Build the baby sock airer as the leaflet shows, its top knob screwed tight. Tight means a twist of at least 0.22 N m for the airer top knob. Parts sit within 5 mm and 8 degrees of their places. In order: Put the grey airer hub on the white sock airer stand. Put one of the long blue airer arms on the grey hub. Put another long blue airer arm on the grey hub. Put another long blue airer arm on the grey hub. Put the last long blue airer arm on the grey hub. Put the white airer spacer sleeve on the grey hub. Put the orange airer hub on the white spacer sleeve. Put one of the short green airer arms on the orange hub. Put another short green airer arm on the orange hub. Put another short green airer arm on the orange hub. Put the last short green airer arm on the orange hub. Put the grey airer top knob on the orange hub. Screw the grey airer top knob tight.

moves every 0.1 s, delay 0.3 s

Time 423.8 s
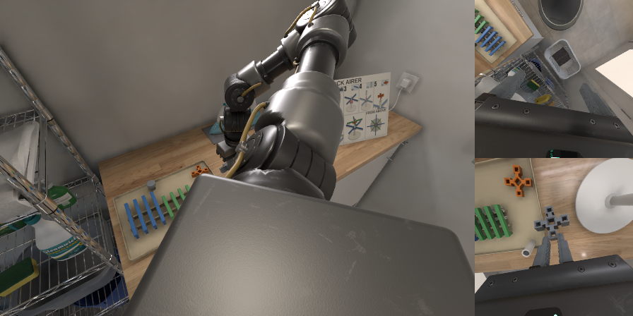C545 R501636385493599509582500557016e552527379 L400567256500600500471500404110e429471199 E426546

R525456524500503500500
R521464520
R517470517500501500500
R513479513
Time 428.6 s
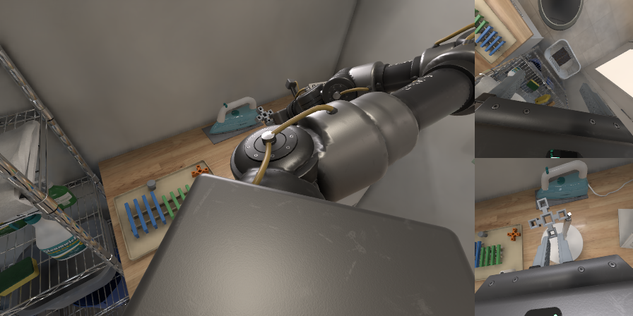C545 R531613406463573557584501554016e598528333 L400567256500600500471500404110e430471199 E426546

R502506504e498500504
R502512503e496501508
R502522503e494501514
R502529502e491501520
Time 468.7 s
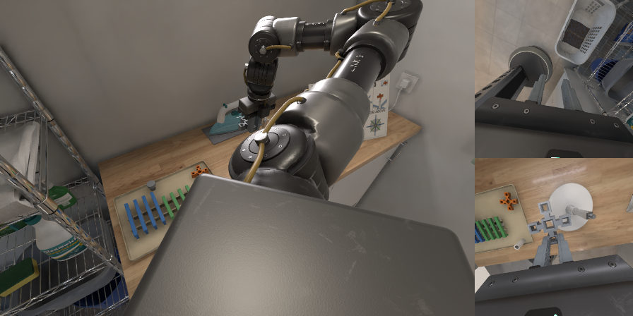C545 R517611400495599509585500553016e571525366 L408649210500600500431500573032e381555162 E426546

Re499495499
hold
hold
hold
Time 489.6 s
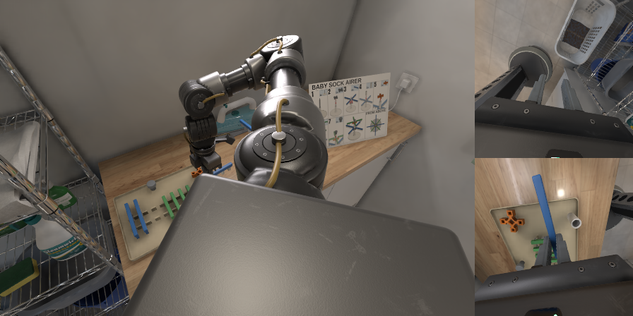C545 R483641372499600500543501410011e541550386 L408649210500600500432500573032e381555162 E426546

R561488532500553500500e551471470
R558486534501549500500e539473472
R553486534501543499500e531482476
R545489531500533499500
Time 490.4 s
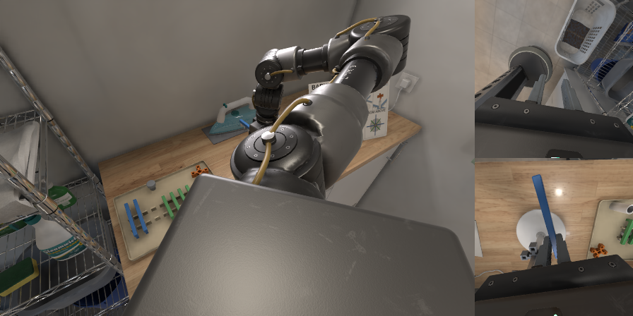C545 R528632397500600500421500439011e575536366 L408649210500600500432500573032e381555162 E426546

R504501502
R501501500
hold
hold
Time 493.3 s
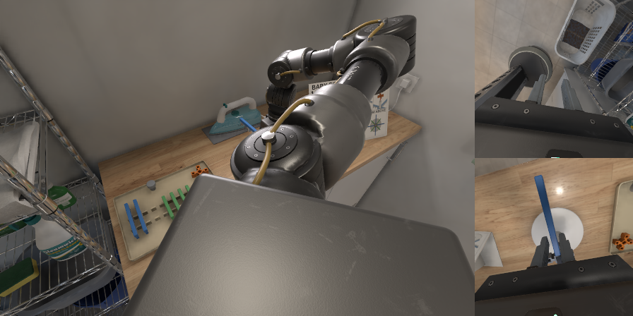C545 R535634401500600500415500447021e576536366 L408649210500600500432500573032e381555162 E426546

R455517466500468500500
R449523465499461500500
R447526466499455500500
R445527469500452500500
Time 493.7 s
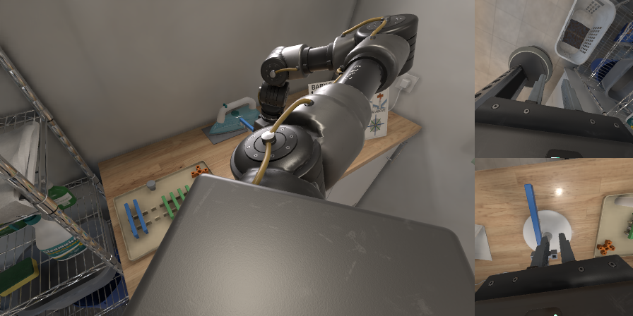C545 R524633393500600500429500430021e571538370 L408649210500600500431500573032e381555162 E426546

R442527474500448500500
R440525479500447500500
R439523482500446500500
R439521484500446501500
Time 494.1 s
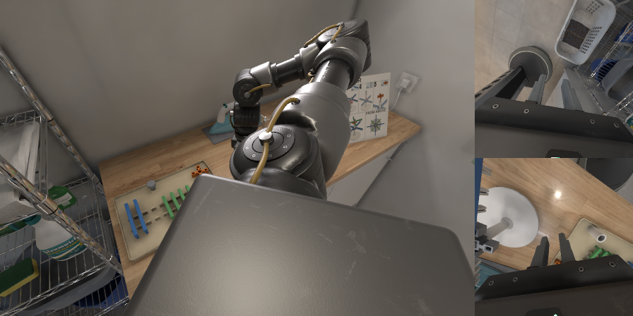C545 R502644380501600500485500401021e551545382 L408649210500600500432500573032e381555162 E426546

R438519483499445501500e434525509
R438516482500446501500e433521504
R437512479500446501500
R438509475500447500500
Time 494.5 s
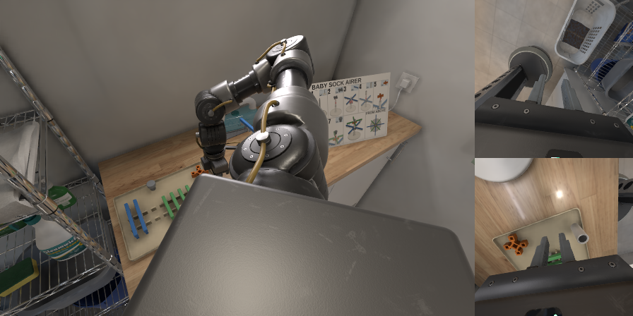C545 R478654373500600499558499419021e525557389 L409649210500600500432500573032e381555162 E426546

R438506470500449500500
R440504467500453501500
R446502466500458501500
R451501466501463501500e444504479
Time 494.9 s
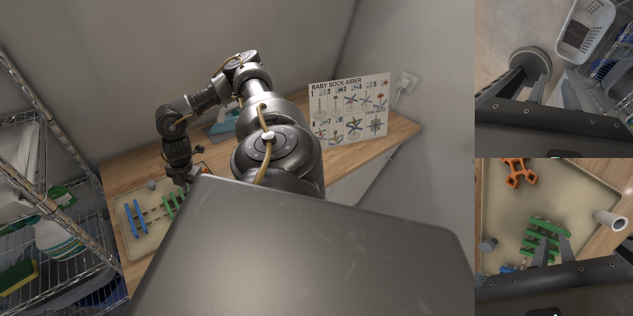C545 R455658366501600499596499472021e504562389 L408649210500600500432500573032e381555162 E426546

R458501470501471501500
R466502475500479500500
R476503481500487500500
R484504487
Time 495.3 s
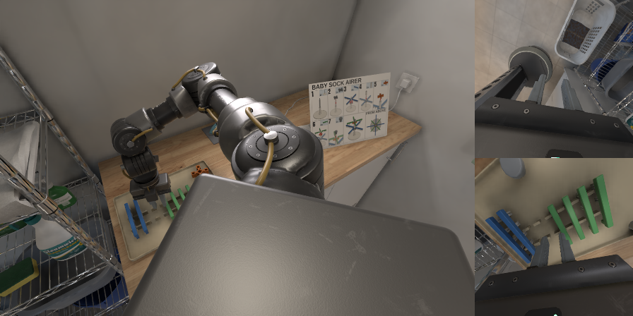C545 R430660351500600500593500537021e474567380 L409649210500600500432500573032e381556162 E426546

R492503493500498501500
R497502497
hold
hold
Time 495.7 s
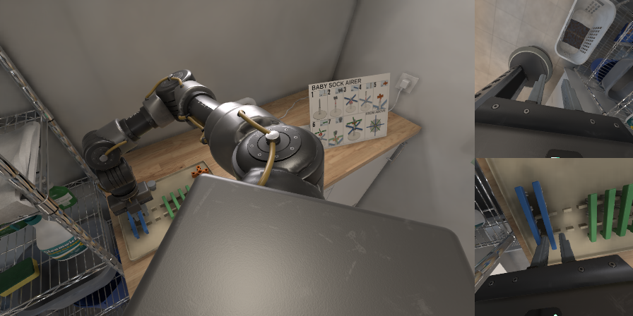C545 R421661344501600500586499552021e466568375 L409650210500600500432500573032e381556162 E426546

R500500500
hold
hold
R500504500
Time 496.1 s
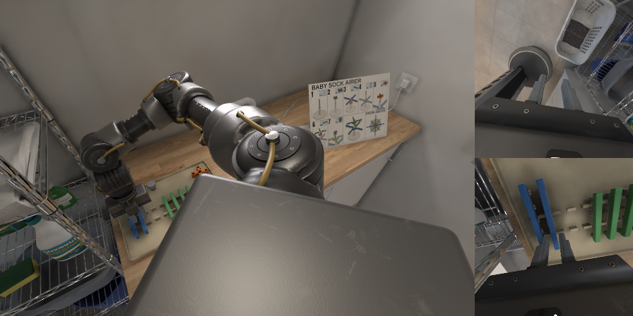C545 R420662344500600500585500552021e466568375 L409650210500600500432500573032e381556162 E426546

R500508500
R500513499
R500515499
R500514499
R500509500
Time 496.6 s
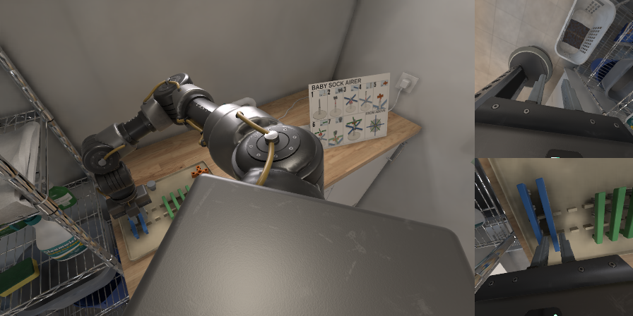C545 R420665344500600500585500552021e465570374 L408650210500600500431500573032e381556162 E426546

hold
R501501500
hold
R500500500500501500479
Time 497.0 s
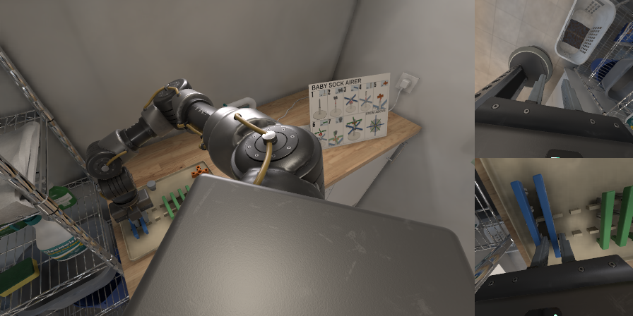C545 R420669344500600500585500552021e465573374 L409650210500600500432500573032e381556162 E426546

hold
hold
hold
hold
hold
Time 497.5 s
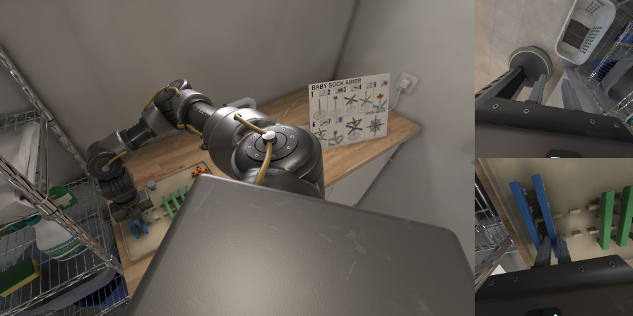C545 R420669344500600500586500551012e465573374 L408650210500600500431500573032e381556162 E426546

R500493500
R501486500
R504478503
R510474507
R524473517500503500500e522475518
R538476526500507500500e537473524
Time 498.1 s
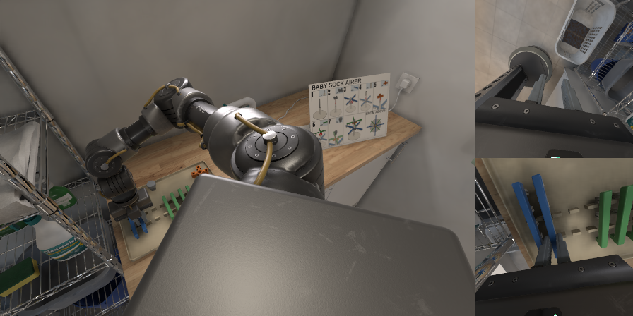C545 R420665344500600500586500551011e466570375 L409650210500600500432500573032e381556162 E426546

R550480533499512499500e551478526
R557481535499515499500
R560482535500517499500
R560482532500518500500
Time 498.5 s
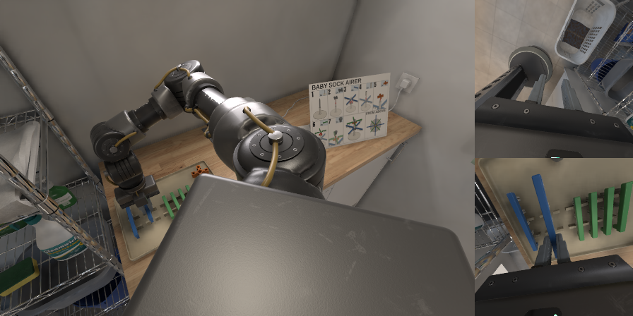C545 R431655352500600500589500546011e481561384 L409650210500600500432500573032e382555162 E426546

R561481530500520500500
R562480528500521499500
R562479525500522499500
R563478523500522499500
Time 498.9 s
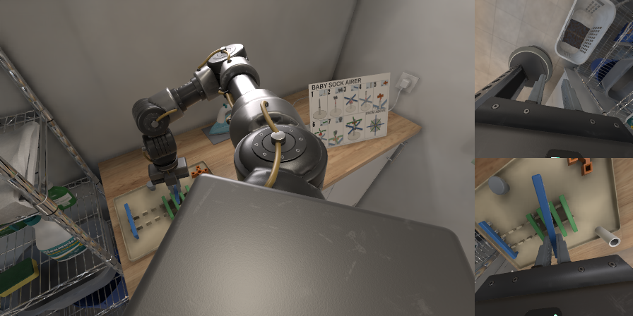C545 R452649363500600500596500526011e501556389 L408649210500600500432500573032e381556162 E426546

R564476520500523500500
R564476516500523500500
R564475513500524500500e569477473 Le499500500
R564474513500524499500e563463468
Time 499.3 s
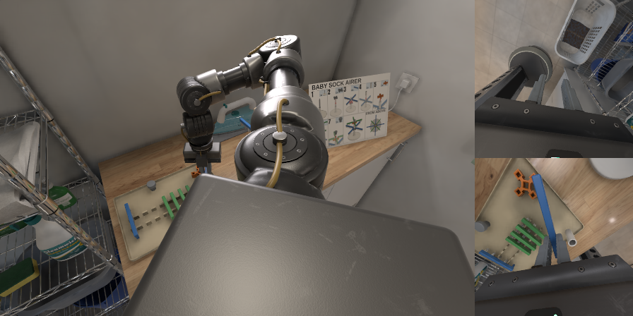C545 R478640374500600500600500496011e533551388 L409650210500600500431500573032e381556162 E426546

R564473514500523499500e554450463
R563473516500523499500e546449460
R561476521500522500500
R558480528500521500500
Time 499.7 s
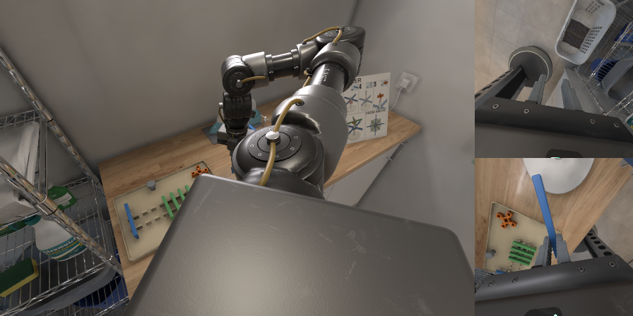C545 R504630379500600500593500463011e561542377 L408649210500600500431500573032e381555162 E426546

R549491541500520500500
R538501552500518499500
R523512558500516499500
R510519558501514499500
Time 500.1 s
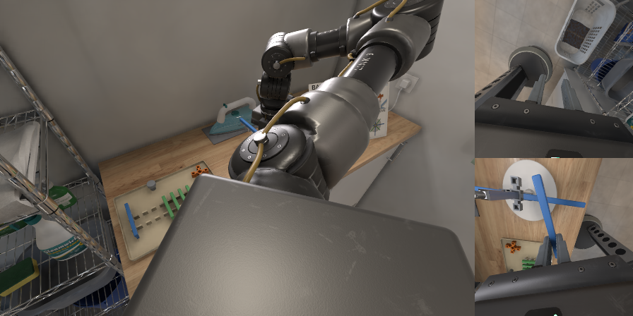C545 R532619390500600499575500433011e579525360 L408649210500600500432500573032e381555162 E426546

R502523550501512499500
R498521539501509499500e477521523
R497518526501505499500e481518518
R497514517501502500500
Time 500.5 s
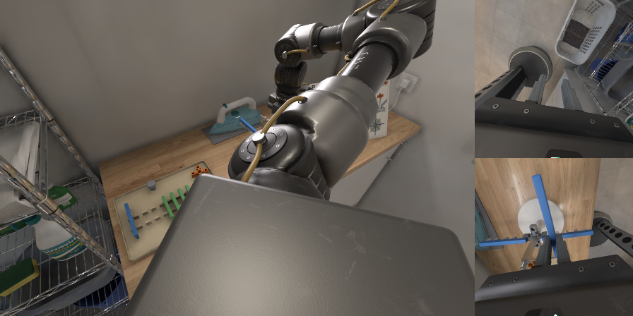C545 R541623409500600499560499420011e574528365 L408649210500600500432500573032e381555162 E426546

R497510509
R498506503
hold
hold
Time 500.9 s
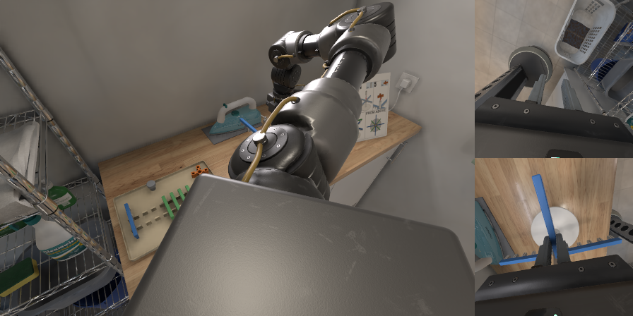C545 R541630422500600499552499415011e566534372 L408649210500600500432500573032e381555162 E426546

hold
hold
hold
R499501500
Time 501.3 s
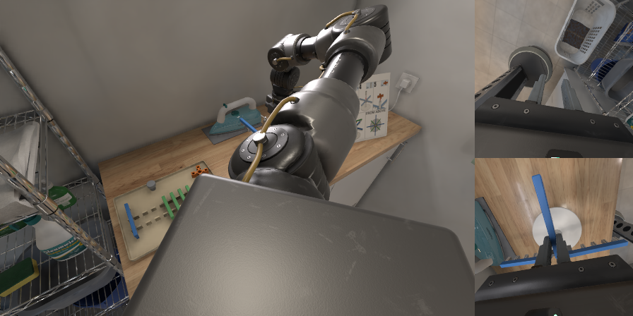C545 R541632423500600500552500415011e565535373 L408649210500600500431500573032e381555162 E426546

R498503500
R499505500
R499506500
R500506500
R500506500
R500505499
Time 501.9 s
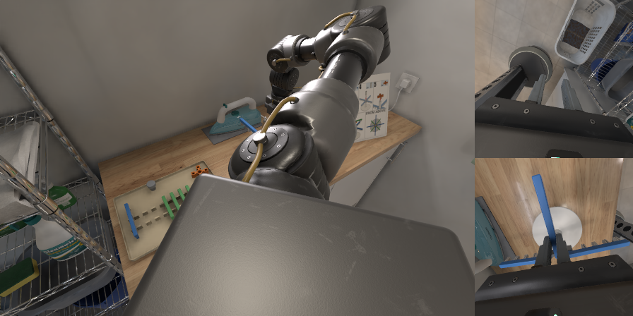C545 R540633423500600500552500415011e565535374 L408649210500600500432500573032e381555162 E426546

R500506499
R499505499
R499505499
R499504499500500500510
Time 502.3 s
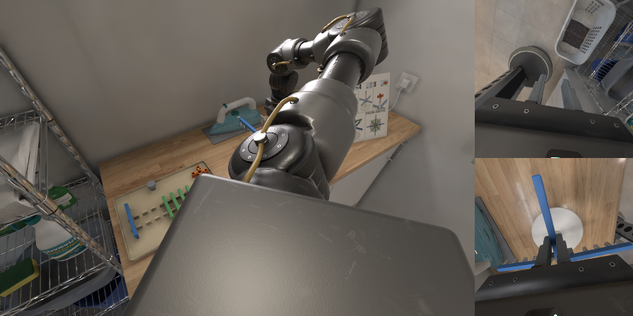C545 R540636423500600500552500415011e564537374 L408649210500600500432500573032e381555162 E426546

hold
hold
hold
hold
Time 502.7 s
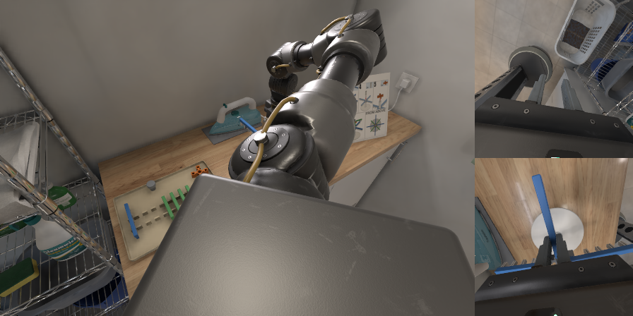C545 R540638422500600500552500415011e564537374 L408649210500600500432500573032e381555162 E426546

hold
R500500500
hold
hold
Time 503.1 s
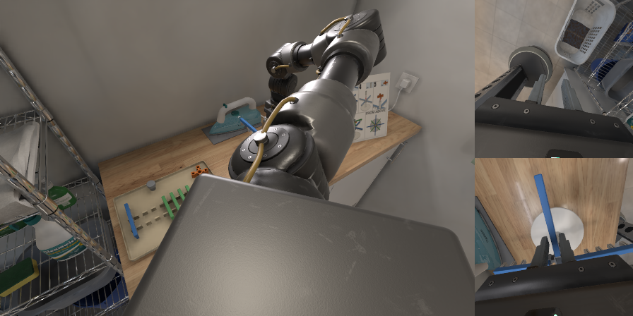C545 R540638422500600500552500415021e564537375 L408649210500600500431500573032e381555162 E426546

hold
R500493500
R500485498
R502477491
R502473481
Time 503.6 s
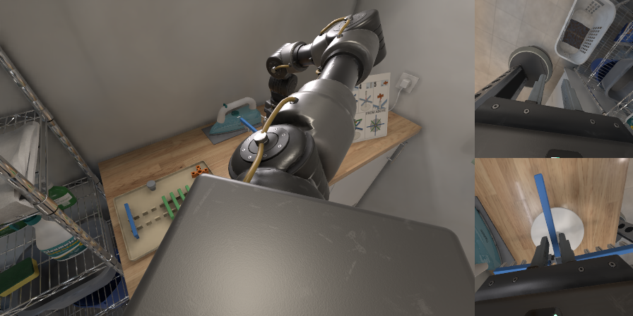C545 R540637423500600500552500415021e564537374 L408649210500600500432500573032e381555162 E426546

R501476463
R498484446e531489473
R488495437500498500500e527495476
R477504437499495500500e517502486
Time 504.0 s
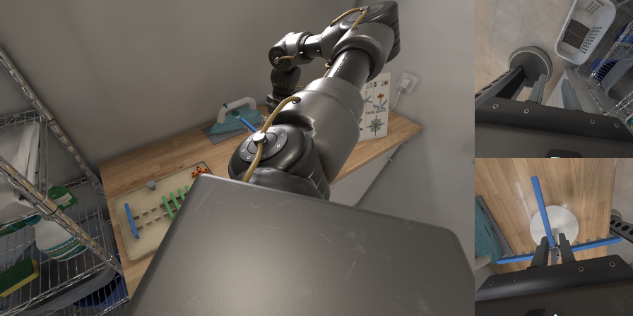C545 R540628415500600500552500415021e571531369 L409649210500600500432500573032e381555162 E426546

R462514447499489500500e498507504
R451521459499483500500
R442526470499478500500
R438528477499475501500
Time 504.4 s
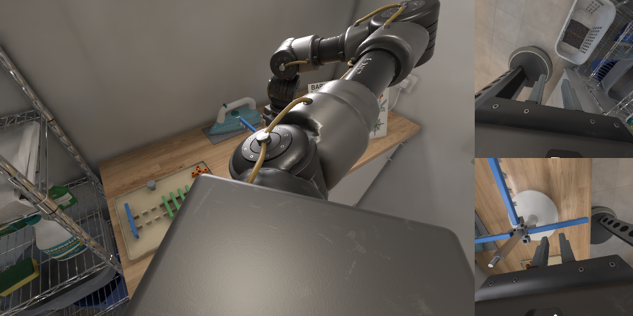C545 R531628392500600501558500419021e577531364 L408649210500600500432500573032e381555163 E426546

R438527481499473501500
R437526482499472500500
R436524483500471500500
R436523484500470500500
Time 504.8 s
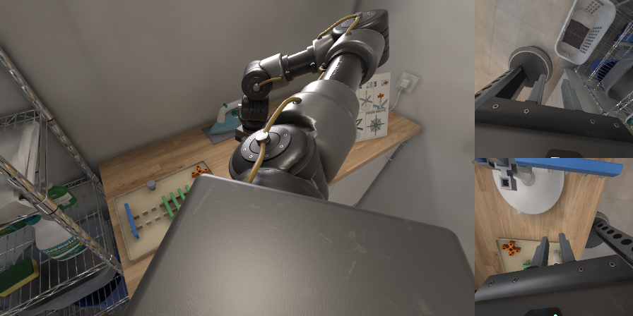C545 R508639381500600500582500443021e560539377 L409649210500600500432500573032e381555162 E426546

R435521482500469501500
R436519480500470501500
R436517477500470501500e432527506
R437514474500471500500
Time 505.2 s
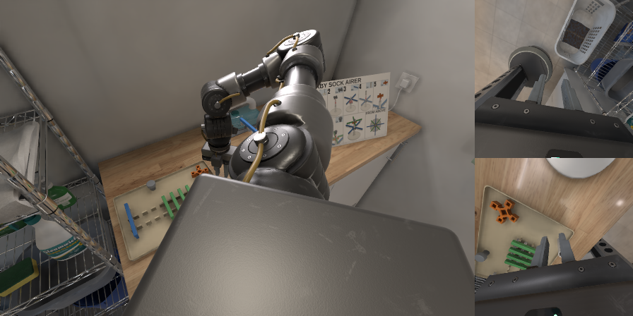C545 R482648375500600499598499481021e534552388 L409649210500600500432500573032e381555162 E426546

R438511472501473500500
R438510468501474500500
R439508467500477501500e429510484
R441507465500480501500e431500481
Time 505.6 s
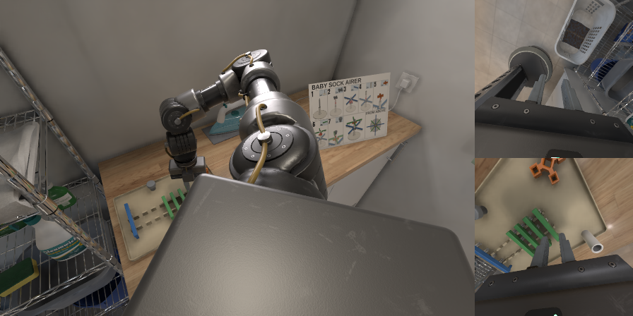C545 R456655365501600499597500522021e506563389 L408649210500600500431500573032e381555162 E426546

R444505466500485501500e435498477
R448505466500491500500e442503474
R457505471e453504475
R465505475e463506477
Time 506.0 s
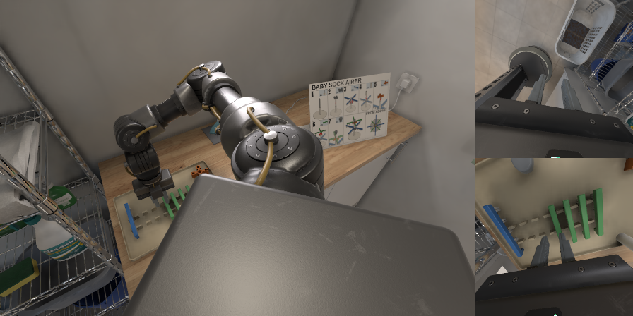C545 R431658352500600499587500549021e478566382 L409649210500600500432500573032e381555162 E426546

R475504482500500501500
R483504487
R491504494
R496503497
